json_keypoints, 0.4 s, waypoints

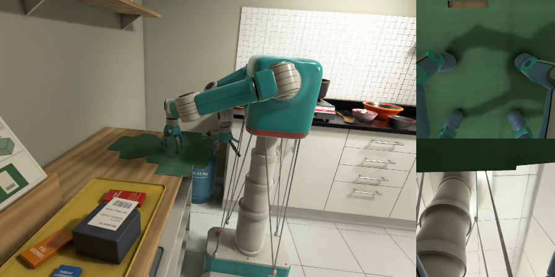R 189 -106 772, -10 -11 -99, -69 -71 14, 126, tips 0 -104 100, 102 0 102, 0 104 100, -104 0 100. L 457 14 815, 0 0 -100, 70 71 0, 79, tips 0 47 123, 47 0 123, 0 -46 123, -45 0 123. Base. Camera 201 1055 1303, 7 -93 -37, -99 -10 7
{"right": {"points": [200.9, -93.3, 891.2, 239.8, -54.3, 761.9, 138.8, -157.9, 782.9], "thumb": [0.0, -103.7, 100.5], "index": [102.1, 0.0, 102.4], "middle": [0.0, 104.0, 100.3], "ring": [-104.0, 0.0, 100.3]}, "left": {"points": [457.2, 14.4, 934.7, 491.7, 49.7, 814.6, 422.4, -20.9, 814.7], "thumb": [0.0, 46.6, 123.2], "index": [47.1, 0.0, 122.7], "middle": [0.0, -45.7, 122.6], "ring": [-44.9, 0.0, 122.6]}, "base": [0.0, 0.0, 0.000]}

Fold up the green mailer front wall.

{"right": {"points": [218.4, -93.8, 939.4, 257.2, -54.7, 810.2, 156.2, -158.2, 831.2], "thumb": [0.0, -105.0, 98.5], "index": [106.7, 0.0, 96.9], "middle": [0.0, 105.6, 98.6], "ring": [-105.6, 0.0, 98.6]}, "left": {"points": [455.9, 13.4, 924.2, 491.6, 50.7, 804.6, 420.5, -22.0, 803.9], "thumb": [0.0, 47.1, 123.2], "index": [45.1, 0.0, 124.6], "middle": [0.0, -48.7, 124.6], "ring": [-50.9, 0.0, 124.5]}, "base": [0.0, 0.0, 0.001]}
